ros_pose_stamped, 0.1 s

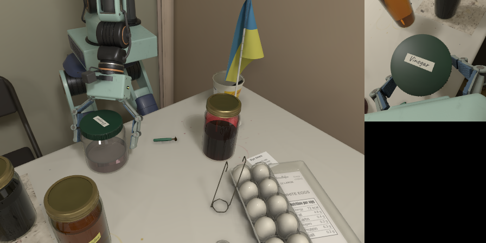R 447 -171 59, 42 -35 -84, -65 -76 0, 138. Camera 1023 -301 569, -67 42 -61, 52 85 2
pose: {position: {x: 0.4465, y: -0.1713, z: 0.0592}, orientation: {x: 0.899, y: -0.330, z: 0.270, w: 0.097}}
gripper: {position: 0.1375}

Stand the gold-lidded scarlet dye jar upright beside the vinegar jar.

pose: {position: {x: 0.4462, y: -0.1712, z: 0.0590}, orientation: {x: 0.899, y: -0.330, z: 0.270, w: 0.098}}
